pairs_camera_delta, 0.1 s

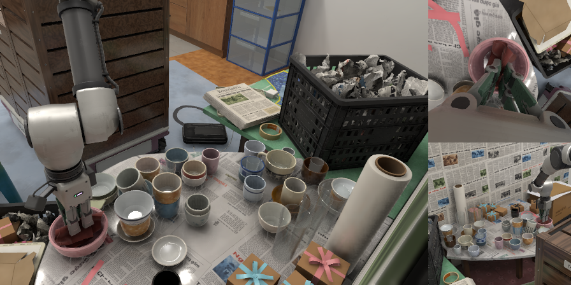R -296 172 681, -10 79 60, -71 -48 52, 8. Camera 630, 9 -80 -59

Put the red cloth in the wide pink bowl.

position x=-2 y=+15 z=+11 rotation rx=-0.4 ry=+0.0 rz=-0.1 grip=+26
